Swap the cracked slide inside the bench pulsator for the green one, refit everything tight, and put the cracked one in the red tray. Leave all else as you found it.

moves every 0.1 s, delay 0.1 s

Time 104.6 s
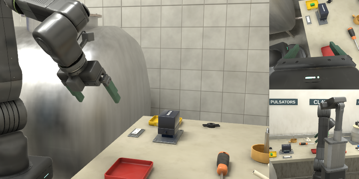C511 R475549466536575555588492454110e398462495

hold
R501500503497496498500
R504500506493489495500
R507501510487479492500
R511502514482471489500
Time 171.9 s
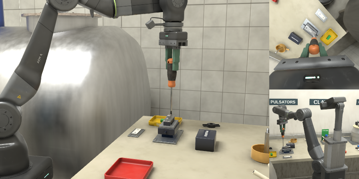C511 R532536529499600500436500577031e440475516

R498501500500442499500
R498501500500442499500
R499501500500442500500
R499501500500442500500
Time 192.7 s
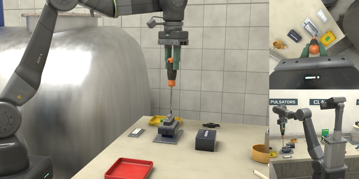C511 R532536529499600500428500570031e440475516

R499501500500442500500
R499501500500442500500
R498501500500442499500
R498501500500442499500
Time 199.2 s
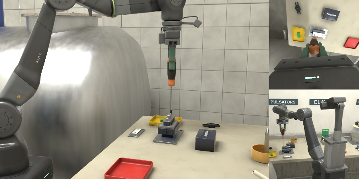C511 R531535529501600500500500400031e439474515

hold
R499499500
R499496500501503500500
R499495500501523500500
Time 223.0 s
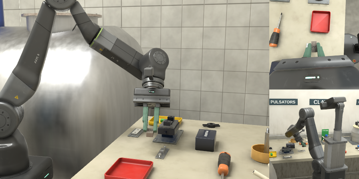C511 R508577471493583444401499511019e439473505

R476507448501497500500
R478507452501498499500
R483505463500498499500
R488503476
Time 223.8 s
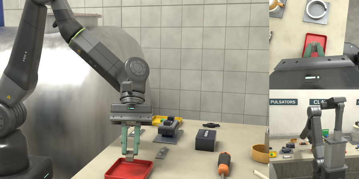C511 R496581444496583445400499506019e434470496

hold
hold
R499500501
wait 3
R500506500
R500513500
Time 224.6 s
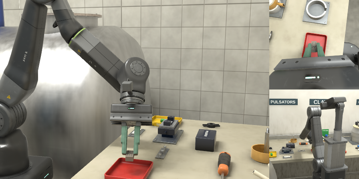C511 R496582445496583445400499506019e435471496

R500518500
R499519500
R499516500
R499510500
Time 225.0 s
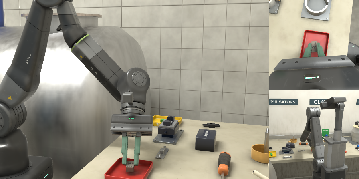C511 R496589445496583445400499506019e439473495

hold
R499501500
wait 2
R499500500500500500500
hold
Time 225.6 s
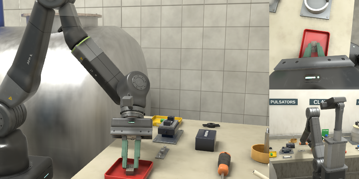C511 R496591445496583444400500506019e441474495

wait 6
R499499500500500500521
hold
hold
hold
hold
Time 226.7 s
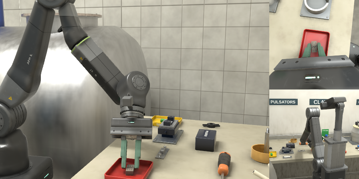C511 R496591445496583444400500506040e441474495

hold
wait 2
R500490502501499500500
R502480508501497500500
R508478528501488500500
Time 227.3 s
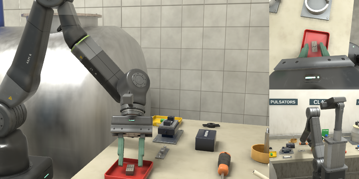C511 R497588445497583445400499505040e440473495

R515482549501480500500
R519483560502476499500
R520484563502474498500
R521485564502474498500
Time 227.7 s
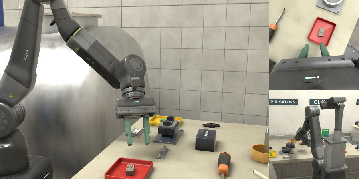C511 R503580466513584448403500476040e430469502

R521485564501475498500
R521485565501475497500
R520485565501475497500
R520490566501476498500
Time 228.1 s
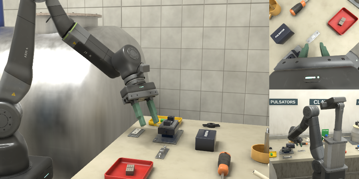C511 R512574494534584458419504441040e423467509

R520495566501477499500
R521498567500477499500
R520500567500478500500
R520504567500479500500
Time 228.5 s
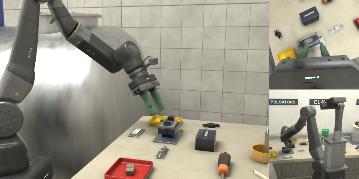C511 R521571523548583472444504418040e423468515

R519508566499479499500
R518512563498480499500
R516514558499483500500
R512516543499488501500
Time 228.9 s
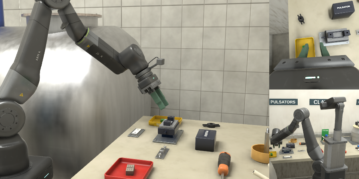C511 R529575551554583485470502405040e430472526

R507515526499492501500
R503509511
R501503503500499500500
hold
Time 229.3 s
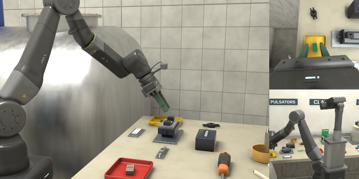C511 R532581561554583489480500402040e435477533

hold
R499499499
hold
R499499498
R499498498
hold
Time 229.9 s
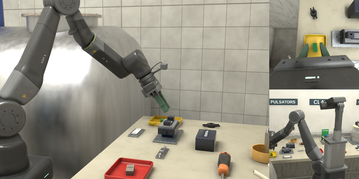C511 R532581561554583489480500402040e435477533

R499499499
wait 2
R499505499500499500500
R498512499500498500500
R498518499500498500500
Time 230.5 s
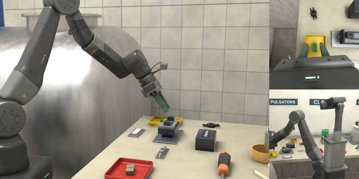C511 R531582561554583489480500402040e436477534

R498520499500498500500
R499517500
R499512499
R499506499
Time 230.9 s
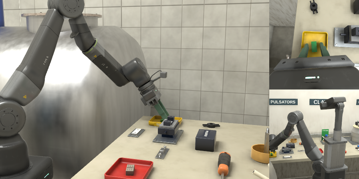C511 R531590561554583490482500402040e439479535

hold
R499499500
hold
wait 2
R499499499501500500460
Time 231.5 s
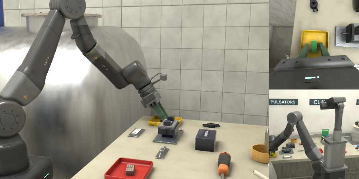C511 R531591561554583490482500402040e440480536

hold
hold
hold
hold
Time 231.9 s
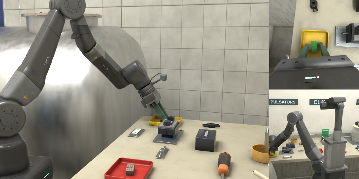C511 R531591561554583491482501402031e440480535

hold
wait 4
R500489498500501500500
R500478494500506500500
R500470482502519500500
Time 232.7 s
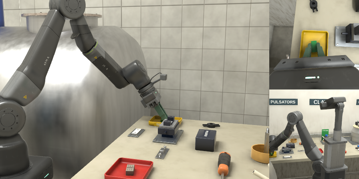C511 R531590560554583490482500402019e439479535

R499469470504532499500
R499471464505539499500
R499475463505542500500
R499481463504543501500
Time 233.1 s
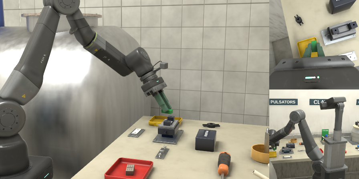C511 R531577550548584474444506417019e436476531

R498488463502543501500
R496496464500542502500
R496501465499542504500
R496504466497542504500
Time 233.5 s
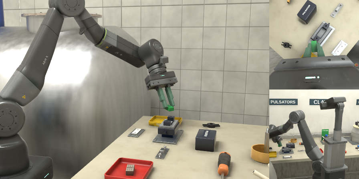C511 R530572535523586455406507466019e442479531

R495506468496539504500
R495505475497530504500
R497502483498521503500
R498500492498511502500
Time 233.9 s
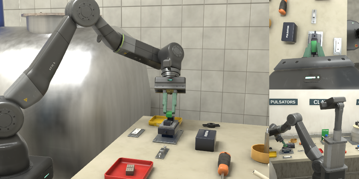C511 R529574521487584448403500525019e456488530

hold
hold
hold
R499500499
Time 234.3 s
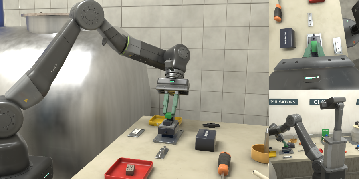C511 R529574520482583447405499531019e457489530

R499500499500500499500
R499500499
R499502499
R499504499
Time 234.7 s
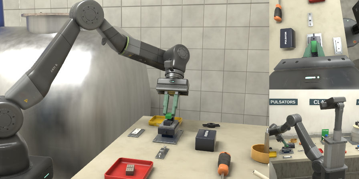C511 R529575520483583447405500531019e457489530

R499505499
R499504499
R499504500
R499504500
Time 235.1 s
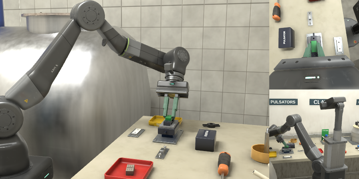C511 R529577520483583447405500531019e458490530

R499504499
R499504499
hold
hold
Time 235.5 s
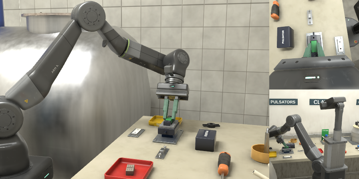C511 R529579520483583447405500531019e458490530

hold
R499500499501500500521
hold
hold
hold
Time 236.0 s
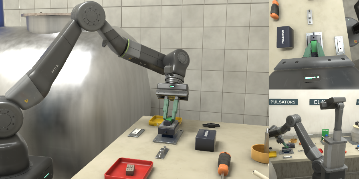C511 R529579520483584448405500531019e458490530

hold
hold
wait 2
R498489498
R497481493
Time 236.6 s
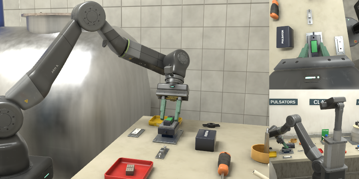C511 R529579520483584448405500531040e458490530

R494482474500500498500
R490491455
R487501445500499499500
R487510443
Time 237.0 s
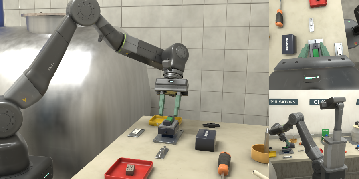C511 R526574506485584448405501530040e453483521

R487516446499500501500
R488517451
R490514462499500501500
R493509475
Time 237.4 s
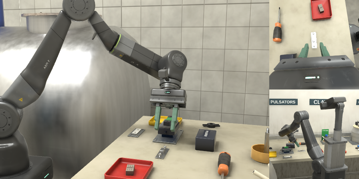C511 R522580486484584447405501530040e453482514

R496504488
hold
hold
hold
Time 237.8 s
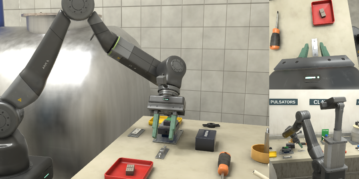C511 R520582479484583447405500530040e454482511

hold
hold
R500500500
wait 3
R498505500501500500493
R498511500
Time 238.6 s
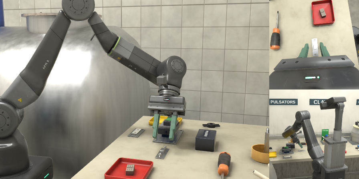C511 R520582480484583447405500530040e454482511

R499517500500499500500
R499520500
R499517500500500500500
R499511500
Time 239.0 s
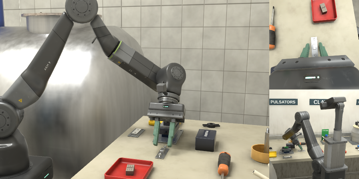C511 R520589480484583447404500529033e457484512

R499505500
hold
hold
hold
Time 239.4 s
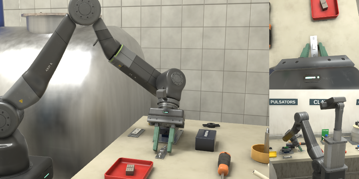C511 R520593480483583447404500530033e458486512

R500499499500500500467
hold
hold
hold
hold
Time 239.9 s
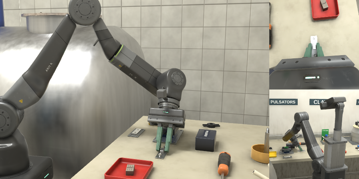C511 R520593480483583447404500530011e459486512

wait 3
R499489502
R500476507500500499500
R504463521501500496500
R508456535501500495500
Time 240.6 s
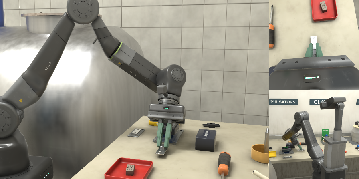C511 R520588481484583447404500530011e456484512

R511458545501500496500
R512468551501500497500
R512486556500501501500
R511501556499501505500
